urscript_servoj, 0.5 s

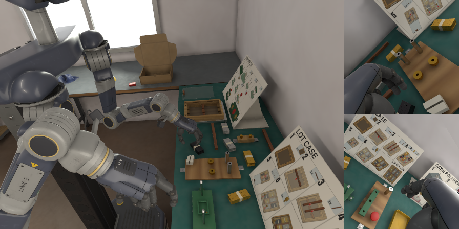R joints 92 68 -46 112 77 -101 5, 370 -424 372, 0 0 -100, 100 0 0, 96, tips 15 -12 123, 23 106 124, 6 106 125, -9 40 66, -21 39 60. L joints -64 9 42 104 -13 -72 9, 460 45 105, 4 0 -100, -98 18 -4, 48, tips 15 -15 124, 24 -78 126, 6 -78 126, -10 -40 66, -22 -39 59. Torso joints 662. Base. Camera 488 -706 782, -10 82 -56, 99 4 -12
servoj([1.5983, 1.1914, -0.8061, 1.9488, 1.3360, -1.7552, 0.0879]) # right
rq_move(0) # right
set_thumb([0.015, -0.012, 0.123]) # right
set_index([0.023, 0.106, 0.124]) # right
set_middle([0.006, 0.106, 0.125]) # right
set_ring([-0.009, 0.040, 0.066]) # right
set_little([-0.021, 0.039, 0.060]) # right
servoj([-1.1229, 0.1627, 0.7410, 1.8113, -0.2331, -1.2479, 0.1626]) # left
rq_move(128) # left
set_thumb([0.015, -0.015, 0.124]) # left
set_index([0.024, -0.078, 0.126]) # left
set_middle([0.006, -0.078, 0.126]) # left
set_ring([-0.010, -0.040, 0.066]) # left
set_little([-0.022, -0.039, 0.059]) # left
set_torso([0.662])
set_base([0.000, 0.000, 0.0000])

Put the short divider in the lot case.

set_middle([0.005, 0.106, 0.125]) # right
set_ring([-0.010, 0.040, 0.066]) # right
set_little([-0.021, 0.038, 0.060]) # right
servoj([-1.1672, 0.1416, 0.6986, 1.7282, -0.2646, -1.1687, 0.2639]) # left
set_little([-0.021, -0.039, 0.059]) # left
set_base([0.000, 0.000, -0.0001])
